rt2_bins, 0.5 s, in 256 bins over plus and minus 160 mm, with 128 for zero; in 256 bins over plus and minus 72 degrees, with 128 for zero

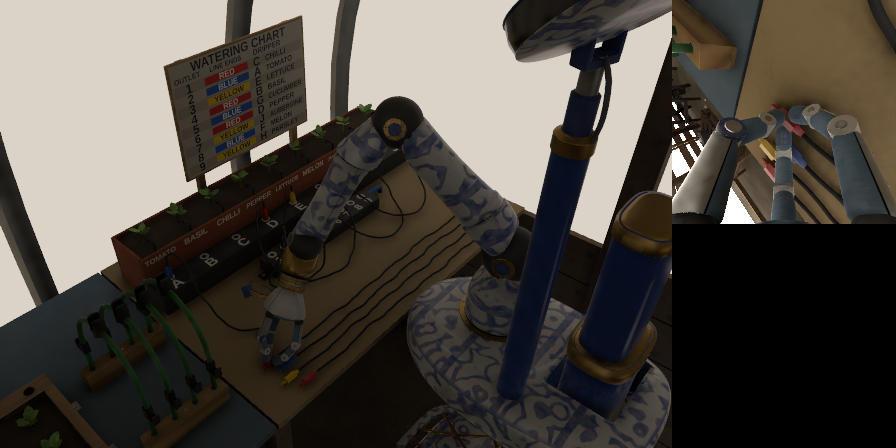R 372 374 20, -15 61 -78, -11 -79 -60, 10, tips 0 -8 147, 13 7 147, -14 8 147. Base. Camera -322 887 1037, 55 -57 -62, -73 -68 -1

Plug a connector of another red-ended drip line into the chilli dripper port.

0 128 128 134 128 128 128 255 128 131 127 126 126 126 130 127 126 128 128 128
